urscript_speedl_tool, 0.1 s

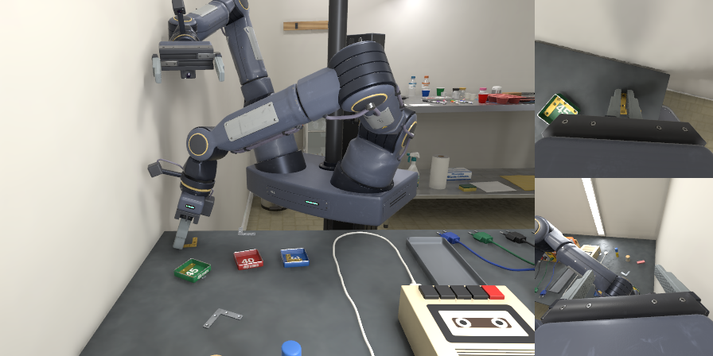R -152 25 734, 22 39 -89, -97 -1 -25, 110. L -198 365 691, -35 94 -4, -11 0 99, 9. Camera 379, -1 31 95, 100 3 0

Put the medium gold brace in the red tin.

speedl(in_tool([0.000, 0.000, 0.000, 0.00, 0.00, 0.00]), a=5) # right
rq_move(0) # right
speedl(in_tool([0.008, -0.002, -0.039, 0.00, 0.00, 0.00]), a=5) # left
rq_move(255) # left
